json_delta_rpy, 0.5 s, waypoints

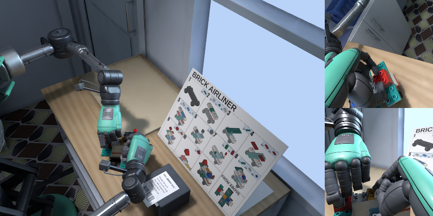R 544 35 943, -36 76 -54, 54 64 54, 0, tips 21 44 80, 17 47 124, 6 44 75, -10 40 66, -22 39 60. L 476 43 928, 2 -1 -100, 11 99 -1, 8, tips 18 -31 106, 18 -62 107, 7 -45 63, -10 -43 56, -22 -42 51. Base. Camera 622 -628 1717, 4 72 -69, 100 -6 0

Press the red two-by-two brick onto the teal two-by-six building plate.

{"right": {"position": {"x": 0.2, "y": -0.1, "z": 5.1}, "rotation": {"roll": -0.3, "pitch": 0.0, "yaw": -0.1}, "thumb": {"thumb_x": -0.2, "thumb_y": 0.7, "thumb_z": -0.5}, "index": {"index_x": 0.2, "index_y": 0.8, "index_z": 0.7}, "middle": {"middle_x": 0.0, "middle_y": 0.0, "middle_z": -0.1}, "ring": {"ring_x": 0.0, "ring_y": 0.0, "ring_z": -0.1}, "little": {"little_x": 0.0, "little_y": 0.0, "little_z": -0.1}}, "left": {"position": {"x": -0.1, "y": 0.1, "z": -1.3}, "rotation": {"roll": 0.0, "pitch": -0.1, "yaw": -0.1}, "grip": 0.00, "thumb": {"thumb_x": 0.2, "thumb_y": -9.8, "thumb_z": -3.9}, "index": {"index_x": 2.0, "index_y": 9.1, "index_z": -3.8}, "middle": {"middle_x": 0.0, "middle_y": 0.8, "middle_z": 0.5}, "ring": {"ring_x": -0.1, "ring_y": -0.1, "ring_z": -0.3}, "little": {"little_x": 0.4, "little_y": 0.0, "little_z": -0.3}}}
